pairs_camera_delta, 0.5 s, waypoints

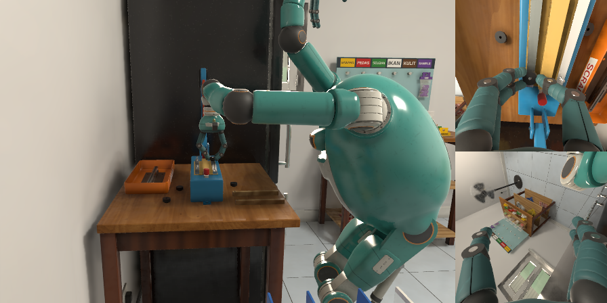R 392 -538 1329, 55 61 57, -74 67 -1, 126, tips 0 -75 146, 12 74 147, -12 74 147. L -55 16 1243, -1 98 21, -99 2 -12, 14, tips 0 16 145, 12 -15 146, -12 -15 145. Base. Camera 381, 1 -98 -21

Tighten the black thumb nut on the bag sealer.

R: position x=+0 y=+0 z=+0 | L: position x=+2 y=+0 z=+1 rotation rx=-0.4 ry=+64.7 rz=+13.7 grip=-14 thumb thumb_x=+0 thumb_y=-17 thumb_z=-7 index index_x=+0 index_y=+14 index_z=-5 middle middle_x=+0 middle_y=+11 middle_z=-4
